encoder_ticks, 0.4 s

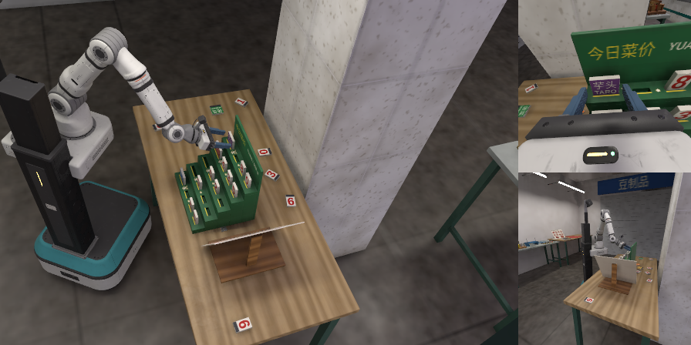R joints 94 31 117 120 45 30, 149 -627 229, 56 -72 -41, -79 -61 1, 66. Torso joints 478. Base. Camera -1071 -1005 1572, 63 11 -77, 30 -95 11
3121,2398,3378,3415,2561,2389,66,478,0,0,2048

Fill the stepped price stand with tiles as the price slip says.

3089,2318,3423,3138,2525,2432,66,478,0,0,2048
